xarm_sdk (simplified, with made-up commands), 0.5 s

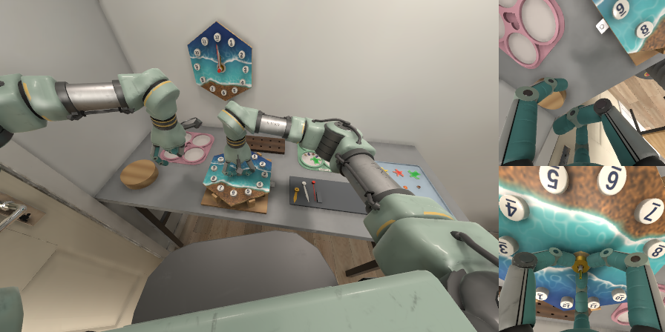R 504 -30 56, 0 0 -100, 51 86 0, 18, tips 0 -19 133, 14 8 132, -15 8 132. L 520 177 151, 10 16 -98, -49 -85 -19, 46, tips 0 -29 102, 28 -16 147, -28 -16 147. Base. Camera 104 -11 557, 64 -10 -76, -15 -99 0
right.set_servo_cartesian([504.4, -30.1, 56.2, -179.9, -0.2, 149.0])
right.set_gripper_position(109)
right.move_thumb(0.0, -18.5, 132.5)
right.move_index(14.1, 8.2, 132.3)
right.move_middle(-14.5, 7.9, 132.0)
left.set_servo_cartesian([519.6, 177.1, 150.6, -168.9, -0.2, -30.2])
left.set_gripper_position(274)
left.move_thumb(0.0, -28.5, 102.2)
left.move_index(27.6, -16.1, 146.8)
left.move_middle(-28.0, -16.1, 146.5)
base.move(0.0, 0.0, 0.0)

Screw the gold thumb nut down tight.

right.set_servo_cartesian([503.4, -29.4, 57.4, -179.8, -0.2, 187.3])
right.set_gripper_position(164)
right.move_thumb(0.0, -23.6, 132.3)
right.move_index(17.4, 10.1, 132.0)
right.move_middle(-18.1, 10.5, 131.7)
left.set_servo_cartesian([519.5, 177.0, 150.8, -168.8, -0.2, -30.2])
left.move_thumb(0.0, -28.3, 101.8)
left.move_index(27.5, -16.5, 146.7)
left.move_middle(-27.9, -16.9, 146.8)
base.move(0.0, -0.1, 0.0)
